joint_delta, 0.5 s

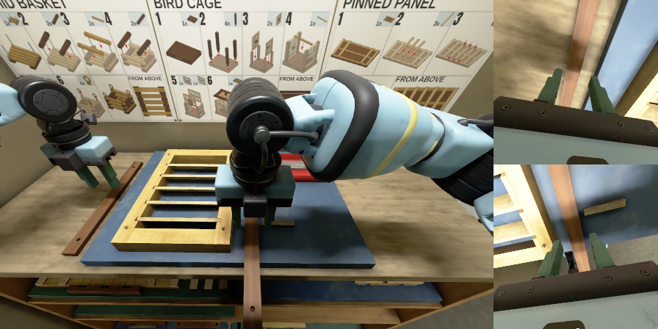R joints 129 17 -79 108 -82 100 -86, 424 -17 86, 0 0 -100, -3 -100 0, 44. L joints -26 129 57 91 109 -82 32, 558 349 61, -1 0 -100, -3 -100 0, 44. Torso joints 292. Base. Head -1 40. Camera 234 -2 382, 77 -2 -64, -2 -100 0

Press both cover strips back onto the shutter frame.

R468504473515456475503500 L469498484505480543497500 B500500500
